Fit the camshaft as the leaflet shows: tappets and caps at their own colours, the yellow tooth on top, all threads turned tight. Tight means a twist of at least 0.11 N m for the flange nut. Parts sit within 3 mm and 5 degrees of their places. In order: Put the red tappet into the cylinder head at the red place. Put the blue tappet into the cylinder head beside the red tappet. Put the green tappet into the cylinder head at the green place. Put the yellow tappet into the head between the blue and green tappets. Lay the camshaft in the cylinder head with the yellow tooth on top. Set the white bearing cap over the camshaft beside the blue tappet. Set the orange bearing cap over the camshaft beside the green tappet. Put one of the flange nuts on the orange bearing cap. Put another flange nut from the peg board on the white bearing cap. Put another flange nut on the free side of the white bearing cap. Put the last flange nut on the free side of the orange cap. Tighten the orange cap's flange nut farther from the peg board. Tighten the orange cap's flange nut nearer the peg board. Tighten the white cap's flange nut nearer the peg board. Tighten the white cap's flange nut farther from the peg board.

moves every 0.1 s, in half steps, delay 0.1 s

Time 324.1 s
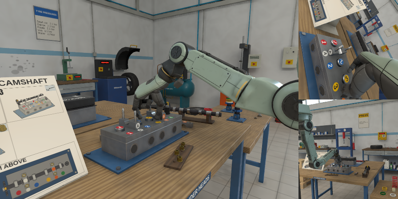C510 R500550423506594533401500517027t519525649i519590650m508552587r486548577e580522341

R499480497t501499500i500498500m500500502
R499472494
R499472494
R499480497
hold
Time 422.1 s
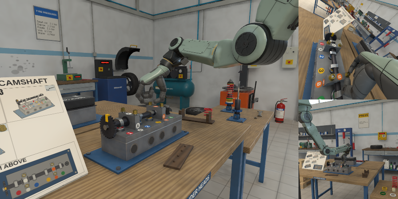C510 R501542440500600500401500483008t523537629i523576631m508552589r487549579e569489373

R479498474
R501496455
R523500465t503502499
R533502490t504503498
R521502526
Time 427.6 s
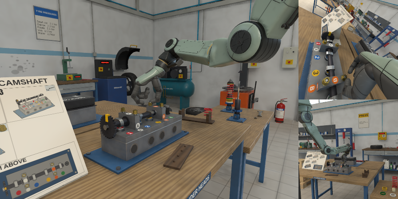C510 R499542439500600501401500484009t519536629i524576630m508552589r487549579e569489372

R526502464t504501500
R534502489
R520500525
R498500547
R476500537
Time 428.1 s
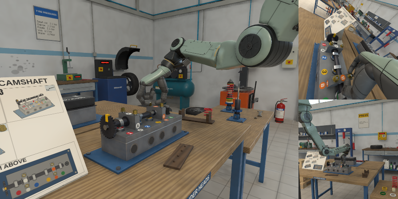C510 R503542438499600500401500483009t523537629i524577631m508552589r487549579e571490372

R465502506
R478500471
R501496455
R523500465
R532500492t503504498
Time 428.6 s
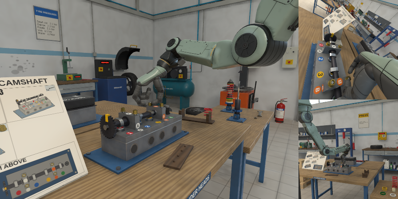C510 R501542434500600500401500483009t522536629i524576630m508552589r487549579e571492369

R521502526t501502499
R499502545t499500500
R477500535
R465502506
R478500471
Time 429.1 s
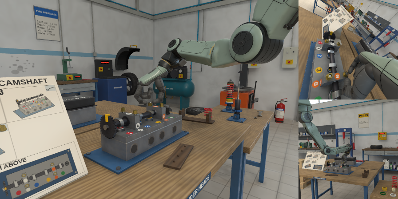C510 R499543440500600500401500483008t522537629i524576630m508552589r487549579e568488374

R501498455
R517500463t503502499
R519500489t505504498
R511500524t502502499
R495502544
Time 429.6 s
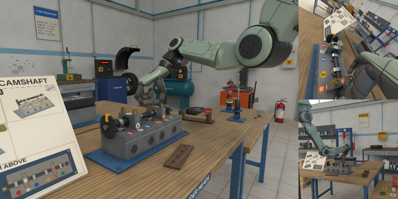C510 R502542436500600501401500483007t523537628i524576630m508552589r487549579e571491370

R482502531t499500500
R476500503
R488498471
R505498453
R517500463t504501500
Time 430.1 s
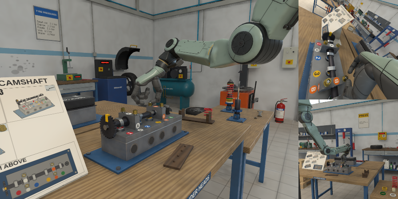C510 R500542436500600501401500484010t517535630i524576630m508552589r487549579e569491370

R520502487t506503499
R512502522
R496502543t500501500
R482500531t499500500
R478500505
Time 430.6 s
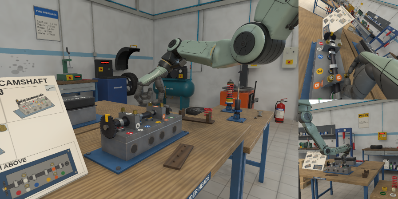C510 R500543440500600500401500483007t523538629i524576630m508552589r487549579e569489374

R487498472
R502498453
R517500463
R520500487t505504497
R511500524t502502499
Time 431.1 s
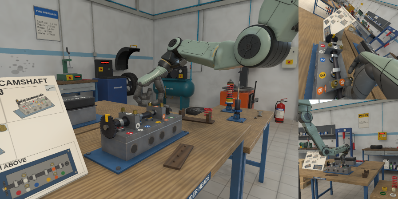C510 R502542434499600501401500483008t522537629i524576630m508552589r487549579e571492368

R496502543
R482500531t499500500
R478500505t499499500
R487498472
R502498453
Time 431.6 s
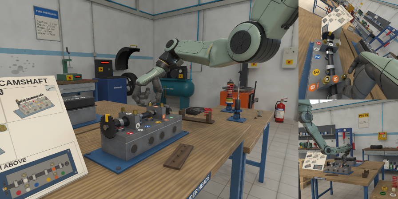C510 R498542439500600501401500484009t518536629i524576630m508552589r487549579e568489372

R518500462t504501500
R528504480
R516500513t509502499
R496498538t503501499
R479502532t500501500
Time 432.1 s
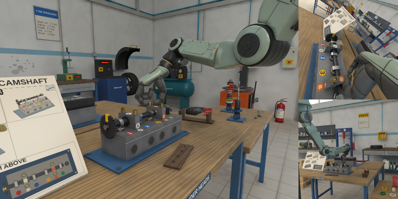C510 R501542438499600500401500483008t524537628i524576630m508552589r487549579e570490372

R476502508t499500500
R488498475t499500500
R505498453t499500500
R519500460t503501500
R526502479
